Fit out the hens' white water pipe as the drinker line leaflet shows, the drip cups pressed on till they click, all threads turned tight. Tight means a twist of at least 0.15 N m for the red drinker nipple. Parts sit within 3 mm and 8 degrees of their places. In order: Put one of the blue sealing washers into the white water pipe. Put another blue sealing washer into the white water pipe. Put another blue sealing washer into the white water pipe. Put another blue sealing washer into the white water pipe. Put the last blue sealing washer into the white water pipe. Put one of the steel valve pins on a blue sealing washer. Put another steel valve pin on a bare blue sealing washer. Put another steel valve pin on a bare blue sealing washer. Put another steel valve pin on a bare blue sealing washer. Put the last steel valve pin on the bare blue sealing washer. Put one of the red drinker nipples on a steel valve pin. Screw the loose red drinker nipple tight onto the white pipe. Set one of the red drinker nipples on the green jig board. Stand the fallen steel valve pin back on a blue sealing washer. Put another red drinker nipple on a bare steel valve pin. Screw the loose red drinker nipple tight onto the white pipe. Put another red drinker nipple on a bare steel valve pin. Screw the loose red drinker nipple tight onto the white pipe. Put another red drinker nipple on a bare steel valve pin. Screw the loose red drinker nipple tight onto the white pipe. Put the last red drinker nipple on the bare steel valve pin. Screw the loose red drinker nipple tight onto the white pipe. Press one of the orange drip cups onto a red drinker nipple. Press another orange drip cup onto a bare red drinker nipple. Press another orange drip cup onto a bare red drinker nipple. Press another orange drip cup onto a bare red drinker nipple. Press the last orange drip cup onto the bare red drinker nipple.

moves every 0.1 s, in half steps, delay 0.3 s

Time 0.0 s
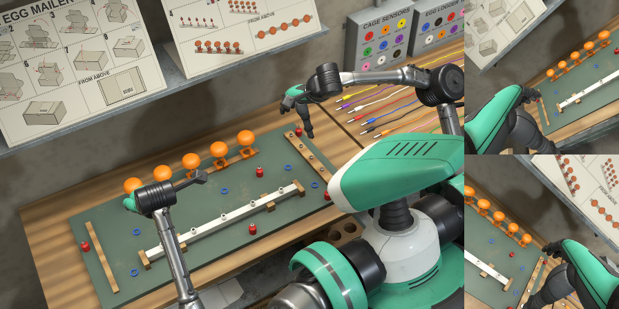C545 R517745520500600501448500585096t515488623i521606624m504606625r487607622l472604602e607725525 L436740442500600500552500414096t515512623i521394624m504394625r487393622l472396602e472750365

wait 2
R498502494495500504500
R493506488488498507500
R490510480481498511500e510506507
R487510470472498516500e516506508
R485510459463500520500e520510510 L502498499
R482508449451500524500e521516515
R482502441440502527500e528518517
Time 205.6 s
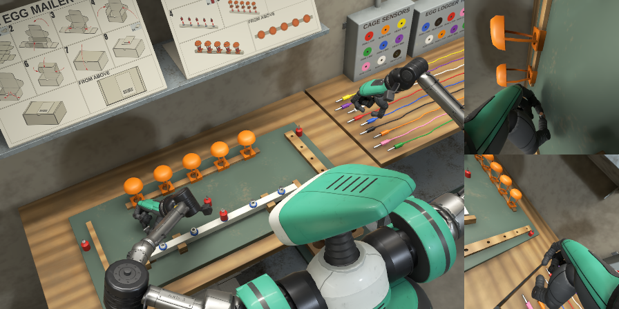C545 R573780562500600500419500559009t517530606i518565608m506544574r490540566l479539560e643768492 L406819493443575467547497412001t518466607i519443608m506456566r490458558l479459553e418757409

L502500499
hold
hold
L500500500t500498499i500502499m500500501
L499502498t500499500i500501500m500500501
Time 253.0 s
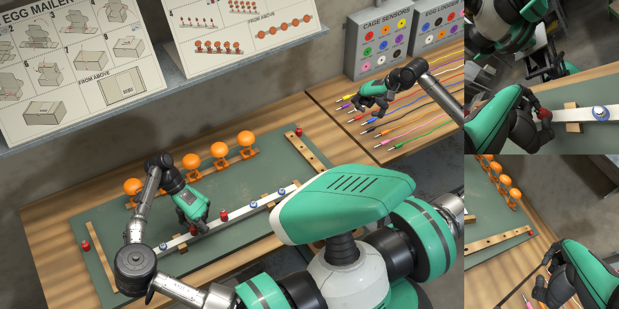C545 R573780563500600500419500559009t517530606i518565608m506544574r490540566l479539560e643769493 L445809486500600501422500563007t524468607i518437608m506455563r490458556l478458551e421759421

hold
Lt498477486i506526482
Lt497489494i502513493
Lt500501500i500501500
Li500499500
Lt501502500i500498500
Lt501502501i500498500
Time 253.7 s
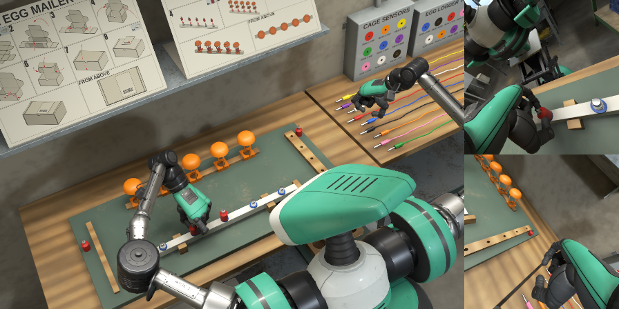C545 R573780563500600500419500559009t517530606i518565608m506544574r490540566l479539560e643769493 L445809486500600501426500567006t524467607i517436608m506455563r490457556l478458551e422759424

Lt500504500i500497500
Lt497505501i500496499m500501505r500502503l500501501
Lt495504500i500498499m500501506r500503504l501502505
Lt495502499m500500506r500502506l500501504
Lt496501499m500500506l500501503
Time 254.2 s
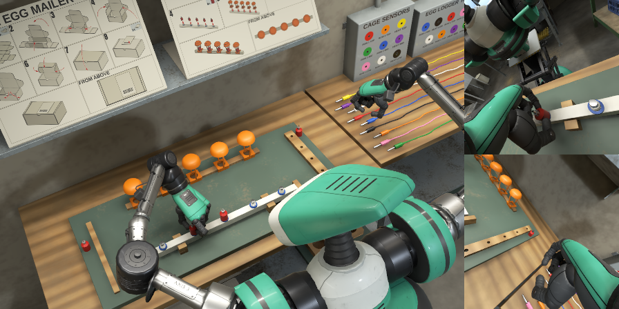C545 R573780562500600500419500559009t517530606i518565608m506544574r490540566l479539560e642769493 L445810485500600500426500568011t524471607i517433609m506455563r490457556l478458551e422759423

L501494502500484500500m500500506l500500502
L501488502500460500500r500500502e492490476
L500490500500436500500t499500500r500500502l501500502
L498496497502418499500r500500502
L496500495502406499500r500500502l500500502e475506419
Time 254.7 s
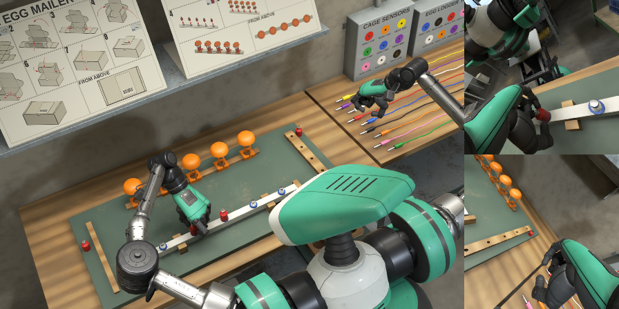C545 R573780562500600500419500559009t517530606i518565608m506544574r490540566l479539560e643769493 L445810485500600500424500565016t518474606i517431608m506456572r490460562l478460556e422759423

L495500496502404499500
L497502500503414500500r500500501
L499508498503430500500l501501501
L500506500502456499500
L500502500500480500500
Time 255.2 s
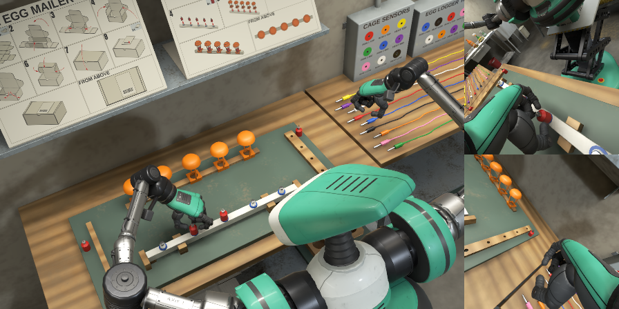C545 R573780562500600500419500559009t517530606i518565608m506544574r490540566l479539560e643768492 L444808485500600500400500499016t517474606i517431608m506456574r490460565l478460559e417759406

L500500500500496500500
hold
Lt500499500i500501500
Lt500495500i500505500
hold
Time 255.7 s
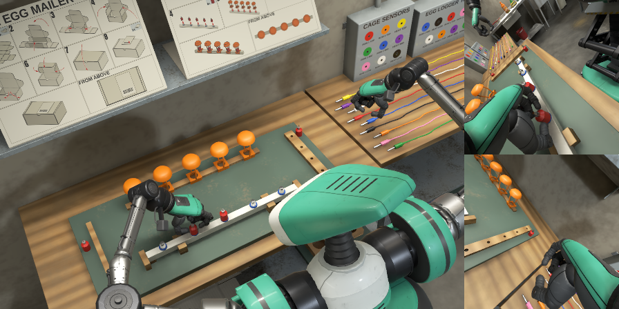C545 R573780562500600500419500559009t517530606i518565608m506544574r490540566l479539560e643768492 L444810485500600500406500465016t517474606i517431608m506456574r490460566l479461560e416761397

Li500505500
Lt500503500i501505500
Lt500502499i500502499
Lt501490495i502511494m500500498r500499498l500499498
Lt502478490i504520487m500500497r500500497l500500497
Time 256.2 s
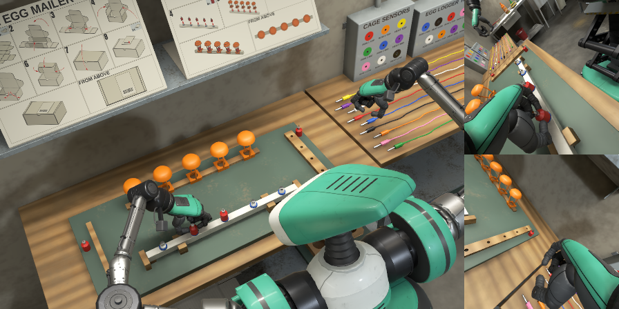C545 R573780562500600500419500559009t517530606i518565608m506544574r490540566l479539560e643768492 L444810485500600500406500465009t517470607i518436608m506456574r490460566l479461560e416761397

L500498500500502500500t503474486i505523483m500500497
L502500499500534500500m500500497r500500497l501500497e504488532
L503500500500576500500t503473485i505526482m500500497r500500497
L504502499499576498500m500500497l501499498
L503502498499540498500t500474484i506526481m500500497r500500497l500500498
Lm500500497l500500498
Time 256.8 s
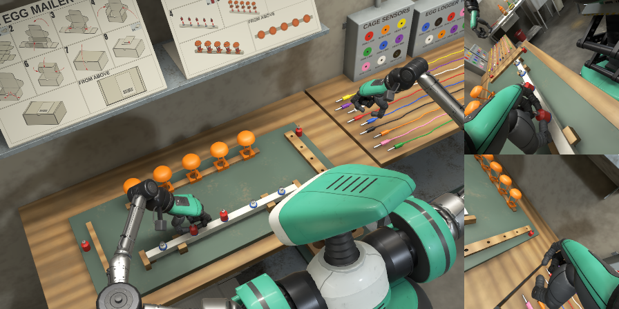C545 R573780562500600500419500559009t517530606i518565608m506544574r490540566l479539560e643768492 L444810485500600500404500473007t519469606i518437608m507456571r490460563l479461557e416760399

hold
Lt497475483i506527480m500500497r500499498l500499498
L502502496498522501500
L503502498498558501500e514496552
L504502499498564501500m500499498r500499499l500499499
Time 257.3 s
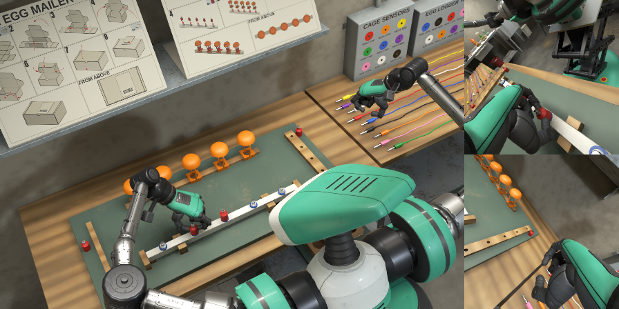C545 R573780563500600500419500559009t517530606i518565608m506544574r490540566l479539560e643768492 L444809486500600501400500505007t523468607i518437608m507456566r490460559l479460553e417759408

L502502499498540501500
L499502496
Lt497477484i507527479r499499499
hold
Lt497487493i503516491
